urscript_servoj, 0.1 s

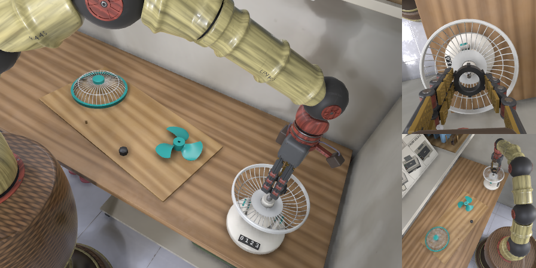R joints 72 35 19 66 0 62 -139, 257 -676 235, 0 2 -100, 92 -39 -1, 51. Torso joints 264. Camera -257 -541 866, 68 11 -72, 28 -95 12
servoj([1.2482, 0.6025, 0.3238, 1.1513, 0.0036, 1.0800, -2.4243])
rq_move(156)
set_torso([0.264])

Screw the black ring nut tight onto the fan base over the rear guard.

servoj([1.2496, 0.6048, 0.3267, 1.1506, 0.0017, 1.0695, -2.4240])
rq_move(174)
